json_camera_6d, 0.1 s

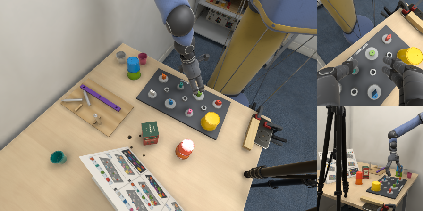R 177 -113 831, 32 42 85, 23 83 -50, 67, tips 0 -45 177, 15 44 178, -15 45 178. Base. Camera 783, 7 -49 -87
{"arm": {"position": [0.177, -0.113, 0.831], "rotation": [0.918, -0.359, -0.166, 0.235, 0.833, -0.501], "gripper": 0.067, "thumb": [0.000, -0.045, 0.177], "index": [0.015, 0.044, 0.178], "middle": [-0.015, 0.045, 0.178]}, "base": [0.000, 0.000, 0.000]}

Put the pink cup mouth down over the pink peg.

{"arm": {"position": [0.145, -0.157, 0.854], "rotation": [0.976, -0.214, -0.040, 0.165, 0.847, -0.506], "gripper": 0.068, "thumb": [0.000, -0.045, 0.177], "index": [0.015, 0.044, 0.178], "middle": [-0.015, 0.045, 0.178]}, "base": [0.000, 0.000, 0.000]}
